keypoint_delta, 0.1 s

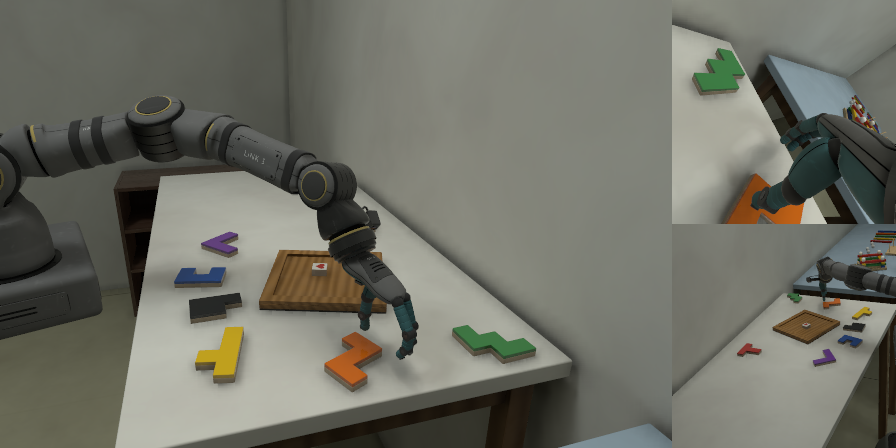R 67 365 549, 0 100 0, 64 0 -77, 64, tips 13 1 105, 18 77 105, 3 77 105. Base. Camera 1188, 0 35 94, 100 0 0

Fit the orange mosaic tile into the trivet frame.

R493494496496501502502501496t500500500i500500500m500500500 B500500500
